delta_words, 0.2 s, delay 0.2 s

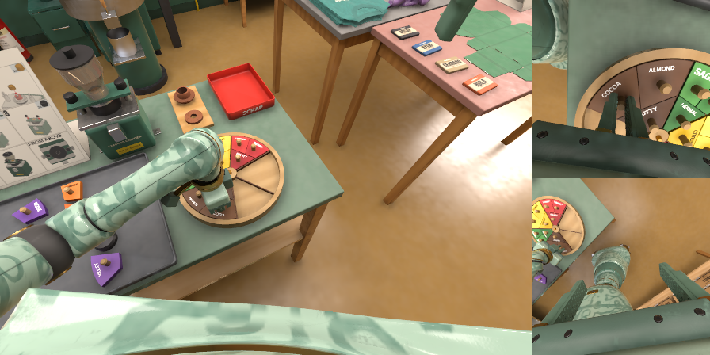R 220 112 224, 0 100 0, 100 0 -7, 110. L -118 555 268, 1 100 1, -43 0 90, 13. Base. Camera 1397, 0 85 53, 100 0 0

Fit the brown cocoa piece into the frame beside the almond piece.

R right 0 L down 1 near 1 tipaway 0 open 12 B500500500
